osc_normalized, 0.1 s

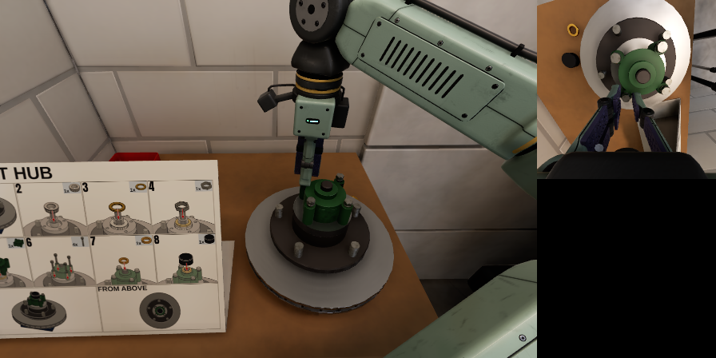R 597 -40 209, 0 0 -100, -99 14 0, 19. Base. Camera 241 6 489, 76 5 -64, 7 -100 0

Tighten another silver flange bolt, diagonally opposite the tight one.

[0.000, 0.000, 0.000, 0.004, 0.000, 0.309, 0.56, 0.000, 0.000, 0.000]
